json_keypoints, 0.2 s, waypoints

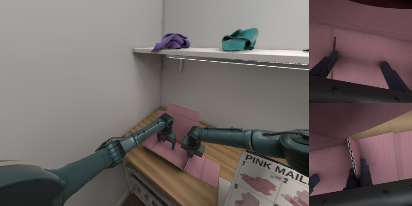R 528 -53 16, 16 -4 -99, -25 -97 0, 3. L 559 102 17, 7 -2 -100, -30 -95 0, 95. Base. Head 19 31. Camera 111 29 591, 82 28 -51, 32 -95 0
{"right": {"points": [508.7, -48.0, 134.5, 530.8, -42.1, 16.1, 525.2, -64.4, 16.2]}, "left": {"points": [551.4, 105.2, 136.6, 542.2, 47.6, 17.0, 576.7, 157.3, 16.8]}, "base": [0.0, 0.0, 0.000], "head": [0.329, 0.536]}

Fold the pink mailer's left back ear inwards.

{"right": {"points": [511.3, -48.3, 120.5, 533.8, -41.7, 2.2, 527.9, -65.2, 2.3]}, "left": {"points": [556.8, 127.2, 145.1, 549.5, 72.7, 26.8, 586.2, 168.5, 24.9]}, "base": [0.2, 0.0, 0.000]}
